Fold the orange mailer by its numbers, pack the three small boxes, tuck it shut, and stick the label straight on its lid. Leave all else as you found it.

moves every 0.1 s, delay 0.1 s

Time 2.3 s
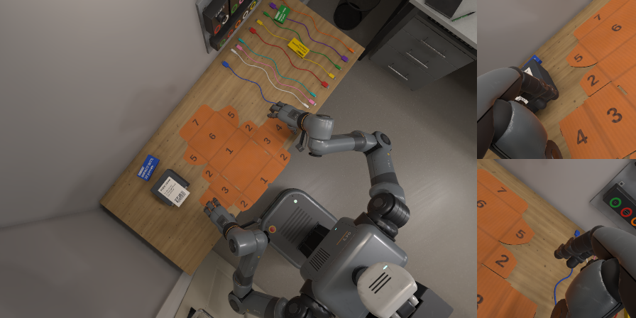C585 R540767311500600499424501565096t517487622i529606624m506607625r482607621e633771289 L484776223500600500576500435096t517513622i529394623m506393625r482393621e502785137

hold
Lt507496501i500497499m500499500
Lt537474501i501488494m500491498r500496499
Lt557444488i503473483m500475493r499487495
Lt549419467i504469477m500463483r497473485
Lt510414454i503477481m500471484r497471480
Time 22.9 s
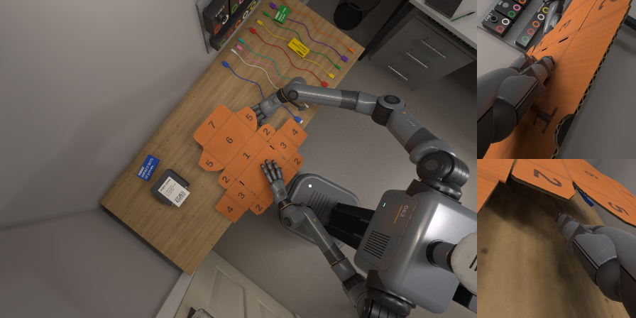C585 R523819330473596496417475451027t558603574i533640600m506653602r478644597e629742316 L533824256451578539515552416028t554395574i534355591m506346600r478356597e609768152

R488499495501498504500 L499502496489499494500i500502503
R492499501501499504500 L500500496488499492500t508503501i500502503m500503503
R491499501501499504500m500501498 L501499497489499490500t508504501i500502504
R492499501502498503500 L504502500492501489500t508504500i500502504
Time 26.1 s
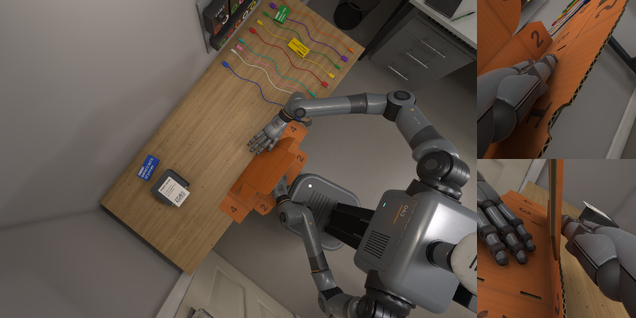C585 R533806298487594468425470442027t554605574i533643597m506653601r478644597e638739320 L539823259478592533522538410028t558397574i533357596m506348603r478356597e586767142

R519515487498496493500 Lm500510509
R516514490499497494500t506498500 Lm500506505
R512513494500497496500 Lt499500501
R510511497502498498500 Lt498500501m500505505
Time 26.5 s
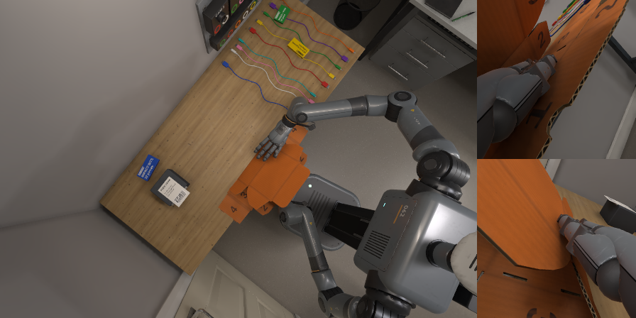C585 R541811293498594465424476439027t555604574i533643597m506653601r478644597e640740320 L539823259478592533522538410027t557397574i533357596m506349603r478356597e586767142

R508509499503498499500 Li499509509m500505505
R507508500503498499500 Lt499500500
Rt508496500 Lt498499500m500504504
Rt509496501
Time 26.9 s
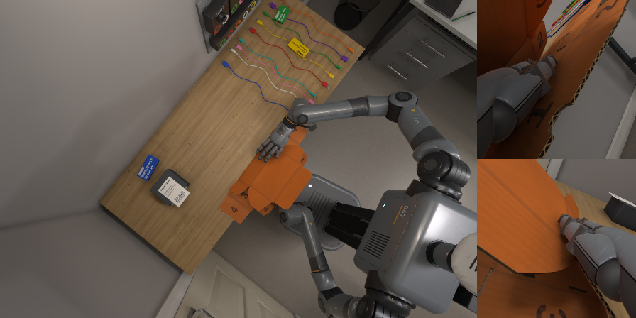C585 R542812292499594466424477439028t555605574i534645594m506653601r478644597e641740320 L539823259478592533522538410027t557397574i533357596m506349603r478356597e586767141

Rt510496501i500497503 L500511497
Ri500497504 Lt501500500
Ri500497504 Lm500504504
Rt510495500i499496504
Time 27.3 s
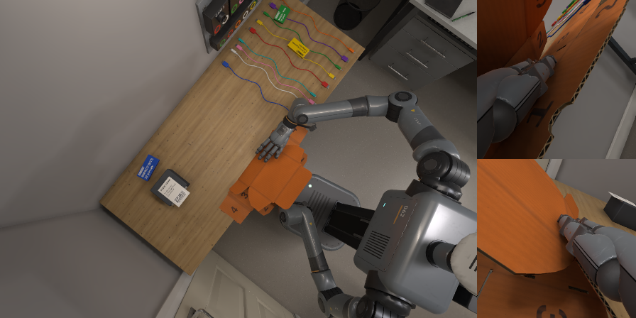C585 R542812292500594465424477439028t555604574i534644595m506653601r478644597e641740320 L539823259478592533522538410027t557396574i533357596m506348603r478356597e586767141

Rt511495500i500497503 Lt502500500
Rt510496500i500496504
Rt512495500 Li499509510m500503504
Ri499496505 Lt501500500
